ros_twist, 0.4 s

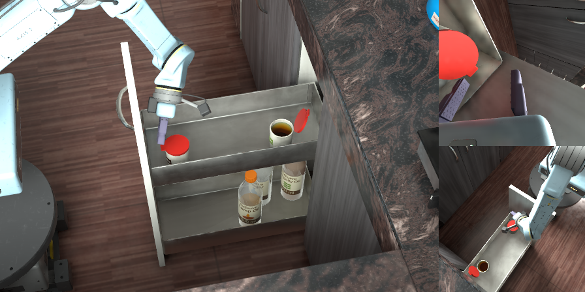R 518 -53 513, -30 -70 -64, 0 -68 74, 72. Camera 482 -1119 1869, 10 60 -80, 98 -19 -2

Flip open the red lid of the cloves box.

twist: {linear: {x: -0.011, y: -0.035, z: -0.042}, angular: {x: 0.00, y: 0.00, z: 0.00}}
gripper: {position: 0.072}
